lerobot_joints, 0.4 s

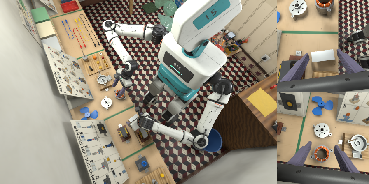R joints 85 54 -93 134 -123 89 95, 425 -217 930, 42 -11 -90, -25 -97 0, 76. L joints 56 25 -65 94 -107 79 -35, 453 1 852, -2 -42 -91, -100 7 0, 93. Torso joints 376. Camera 647 179 1887, -31 -27 -91, -74 67 6
{"right_j1.pos": 85.0, "right_j2.pos": 54.2, "right_j3.pos": -93.1, "right_j4.pos": 134.2, "right_j5.pos": -122.8, "right_j6.pos": 89.3, "right_j7.pos": 95.4, "right_grip.pos": 59, "left_j1.pos": 55.6, "left_j2.pos": 25.1, "left_j3.pos": -64.7, "left_j4.pos": 94.0, "left_j5.pos": -106.5, "left_j6.pos": 79.2, "left_j7.pos": -34.9, "left_grip.pos": 73, "t1.pos": 375.7}

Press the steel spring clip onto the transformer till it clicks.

{"right_j1.pos": 85.0, "right_j2.pos": 54.2, "right_j3.pos": -93.1, "right_j4.pos": 134.2, "right_j5.pos": -122.8, "right_j6.pos": 89.3, "right_j7.pos": 95.4, "right_grip.pos": 59, "left_j1.pos": 55.8, "left_j2.pos": 25.0, "left_j3.pos": -64.7, "left_j4.pos": 93.8, "left_j5.pos": -106.3, "left_j6.pos": 79.3, "left_j7.pos": -35.5, "left_grip.pos": 46, "t1.pos": 375.7}
